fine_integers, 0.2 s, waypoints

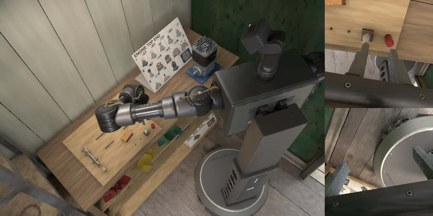R 106 -322 538, 0 0 -100, -97 26 0, 110. L 282 491 974, 0 0 -100, 44 -90 1, 34. Base. Camera -494 492 2332, 52 -7 -85, -28 -96 -9
10623,-32198,53751,19116,-24915,27,11000,28197,49070,97380,30534,7162,49,3376,0,0,0

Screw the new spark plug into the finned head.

10641,-32217,53727,19115,-24912,11,11000,26106,50625,95565,30118,8751,52,3376,-4,0,-3
